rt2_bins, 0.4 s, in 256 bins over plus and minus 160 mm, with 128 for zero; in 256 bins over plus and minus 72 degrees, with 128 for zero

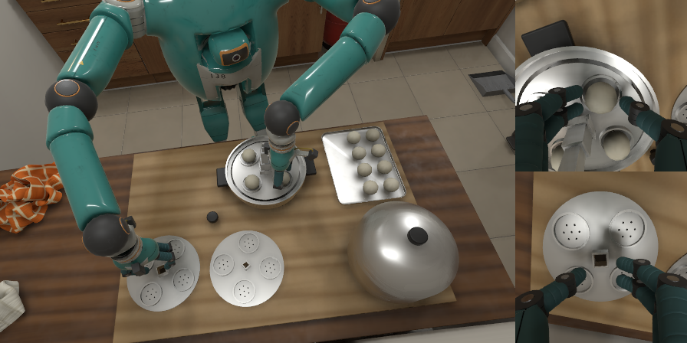R 643 -322 78, 0 0 -100, -13 99 0, 35, tips 0 -26 145, 12 26 147, -12 25 146. L 508 42 89, 0 0 -100, 87 -50 0, 42, tips 0 30 146, 12 -29 147, -12 -29 147. Base. Camera 887 -83 805, -50 8 -86, 27 96 -7

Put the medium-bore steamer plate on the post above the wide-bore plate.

0 128 127 99 128 128 127 185 128 128 128 128 128 128 128 128 128 121 148 155 128 128 126 163 128 128 128 128 128 128 128 128 128 128 128 128
